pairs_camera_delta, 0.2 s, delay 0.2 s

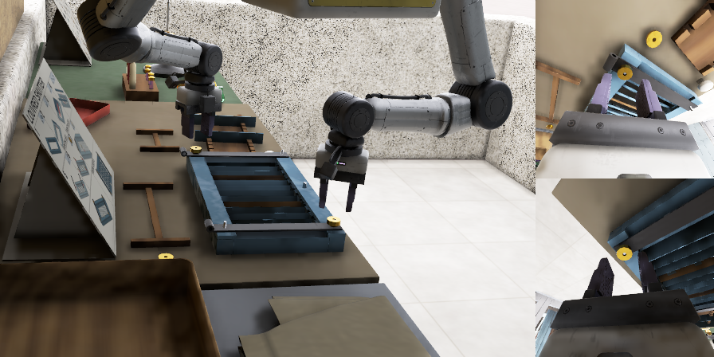R 132 43 1366, -9 93 36, -98 -14 12, 40. L -167 -113 1680, -9 93 36, 81 -14 57, 40. Base. Camera 1412, 9 -93 -36

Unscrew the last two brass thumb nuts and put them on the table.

R: position x=+1 y=+2 z=+0 rotation rx=-0.1 ry=-0.3 rz=-0.1 | L: position x=+0 y=+2 z=+1 rotation rx=+0.1 ry=+0.2 rz=+0.1 | base forward=+0 left=+0 turn_left=+0.0
